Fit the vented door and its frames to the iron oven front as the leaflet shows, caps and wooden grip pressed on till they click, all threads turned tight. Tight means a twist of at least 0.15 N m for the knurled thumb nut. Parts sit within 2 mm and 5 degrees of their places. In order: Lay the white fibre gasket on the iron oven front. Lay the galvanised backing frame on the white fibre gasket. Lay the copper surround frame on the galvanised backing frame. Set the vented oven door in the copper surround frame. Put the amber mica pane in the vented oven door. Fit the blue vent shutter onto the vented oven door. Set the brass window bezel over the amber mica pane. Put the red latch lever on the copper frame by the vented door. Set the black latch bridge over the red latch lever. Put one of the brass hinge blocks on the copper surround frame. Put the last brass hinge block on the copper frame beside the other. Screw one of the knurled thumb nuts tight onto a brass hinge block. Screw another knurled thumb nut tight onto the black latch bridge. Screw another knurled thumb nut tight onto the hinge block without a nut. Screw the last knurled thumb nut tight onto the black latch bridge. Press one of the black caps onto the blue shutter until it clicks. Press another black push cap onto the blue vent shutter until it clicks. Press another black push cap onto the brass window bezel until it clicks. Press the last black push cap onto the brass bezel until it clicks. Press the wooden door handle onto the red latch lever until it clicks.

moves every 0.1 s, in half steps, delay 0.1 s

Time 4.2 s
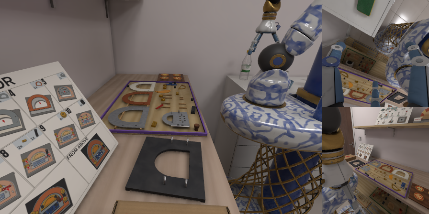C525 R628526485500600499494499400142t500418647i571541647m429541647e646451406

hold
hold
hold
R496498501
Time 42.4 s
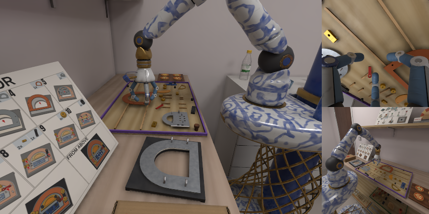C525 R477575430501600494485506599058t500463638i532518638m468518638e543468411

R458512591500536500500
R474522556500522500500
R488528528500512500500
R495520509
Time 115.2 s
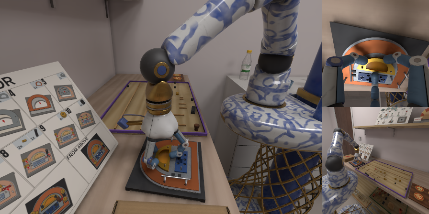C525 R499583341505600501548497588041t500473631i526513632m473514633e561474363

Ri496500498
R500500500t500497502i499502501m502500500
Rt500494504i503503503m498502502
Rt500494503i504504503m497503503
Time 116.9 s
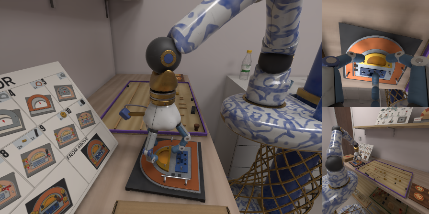C525 R499578341500600500548500588053t500465636i530517635m470518636e564470364

R497492539500504498500t500512497i490495497m510494497
R495492565499506496500i490494498m510494498
R492494586497510496500i491495499m508495499
R491498606497512494500i496497500
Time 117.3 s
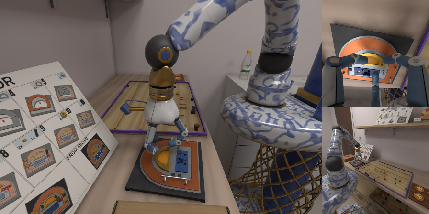C525 R498577351501600499551500586032t500476633i521512633m478513633e563466370

R491500618499512494500t500504500i496497500m505497500
R491500624499514492500t500504499i497498498m503498498
R492500626499514492500t500511494i487493491m513493491
R492500628499514492500t500502500i499500500m502499500
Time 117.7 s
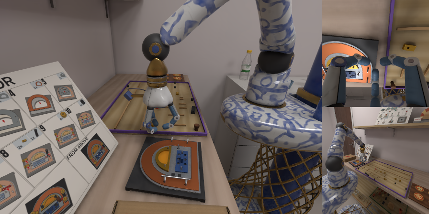C525 R496576375505600497559499581021t500481632i516509632m484509632e558463381

R490500627499514494500t500504498i493496496m508496496
R489498625499514494500t500510495i487492491m514492491
R489500625499514494500t500498502i504502503m496502503
R489500625501514494500
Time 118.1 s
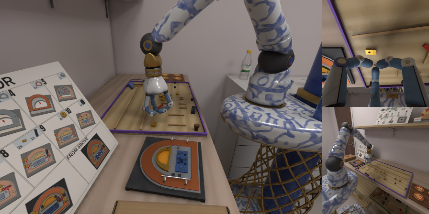C525 R494576398509599495566498576004t500487629i508504627m493505627e553463389

R491502618501512494500
R492506602499510494500
R494514584499510496500
R495524551
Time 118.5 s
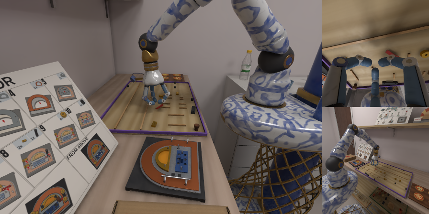C525 R492577424514599493572495569018t500483632i515508632m485508633e544468401

R497528523502502498500
R499518506
R500508502
hold
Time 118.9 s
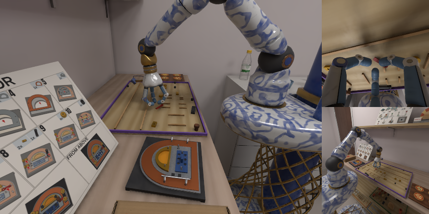C525 R491582429515599493573494568019t500482633i515508632m485509633e541471403

hold
R505504495502502498500
R511510494501502496500
R510518497
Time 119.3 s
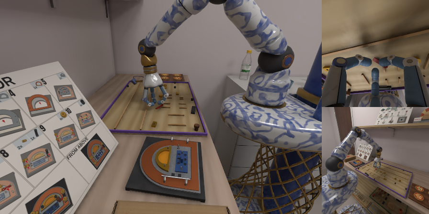C525 R492583429516599494574493567019t500482633i515508632m485509633e541471402

R502522500
R500520500
R500516498
hold
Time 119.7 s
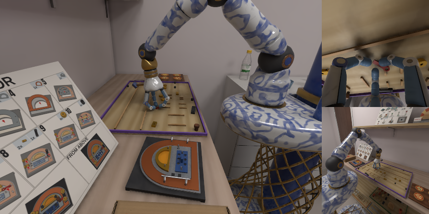C525 R493587429517598494574492567019t500482633i515508632m485509633e539473402

R500502500
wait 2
R500502500
R500504500t500503500i498499500m503499500
Rt500505500i496498500m504498500
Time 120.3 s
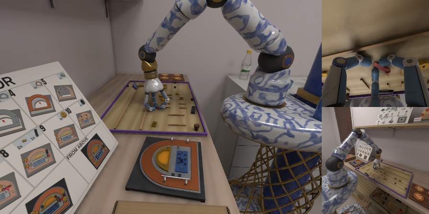C525 R493588429516598494574492567019t500482632i515508632m485509633e539473402

Rt500505500m505498500
Rt500504501i496498501m504497500
Rt500503501i496498501m503498500
Rt500500499i498499499m502499498
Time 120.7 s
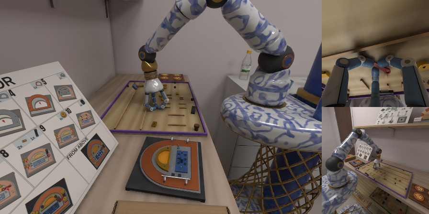C525 R493588429516598494574492567009t500488633i512506632m489506633e539473402

hold
hold
hold
R500496500503500504500
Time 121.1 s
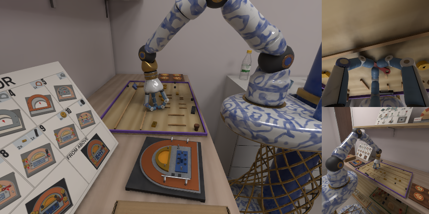C525 R493588429516598494574492567009t500488631i511506632m489506632e539474402

R502494500503500508500
R502490500503500510500m502499499
R502488500503500510500
R502488498503500510500
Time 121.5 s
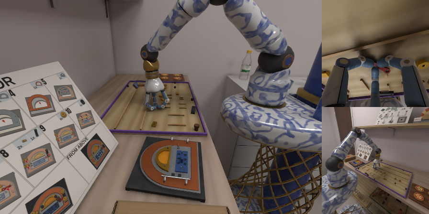C525 R493586429511599496574494567009t500488631i511506632m489506632e542470401

R502490498503500510500
R500490500503500510500
R500490500503500510500
R502490500503500510500
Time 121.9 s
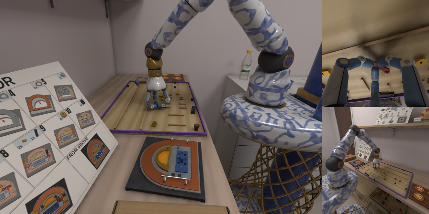C525 R493584429504600498575498566009t500488631i511506632m489506632e545467400

R502490500503500508500
hold
R500498500500500502500
hold
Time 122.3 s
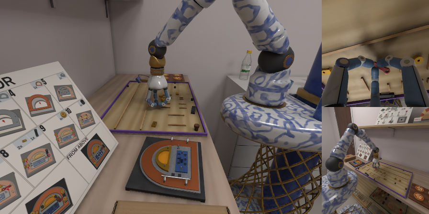C525 R493583429500600500575500566009t500488631i511506632m489506632e547465400

hold
R501480496500494500500
R505464489500486500500
R510466472500464500500
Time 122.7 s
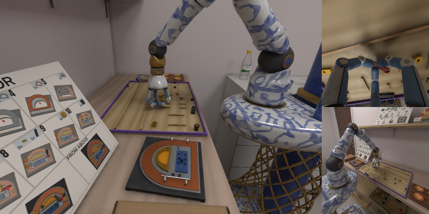C525 R493580428499600500573500568009t500488631i511506632m489506632e550462399

R516480455502442500500
R518492443502424498500
R523496436502414498500
R523500436502410498500
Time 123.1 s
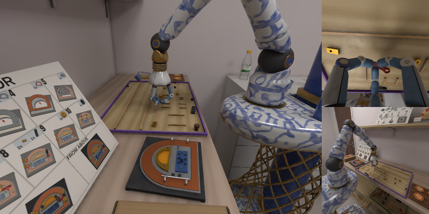C525 R497577418500600501537500593009t500488631i511506632m489506632e556458399

R526500438502410498500
R526500440500410498500
R526500442500410498500
R525498446500408498500
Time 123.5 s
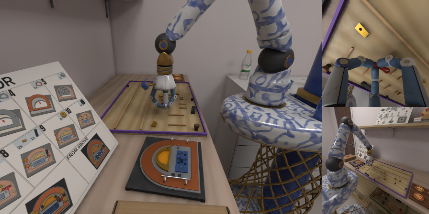C525 R502577406500600501473499596009t500488631i511506632m489506632e561455399

R523498446502410498500
R523500448502410498500
R521500451500410498500
R518500453500410498500
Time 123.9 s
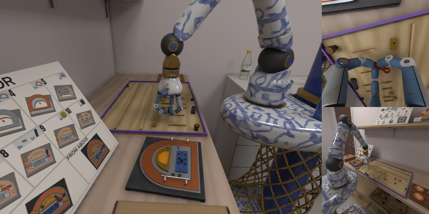C525 R507577394500600502419499559009t500488631i511506632m489506632e563453399

R516498453502410498500
R515498451501410496500
R513498452501410496500
R511500452500410498500
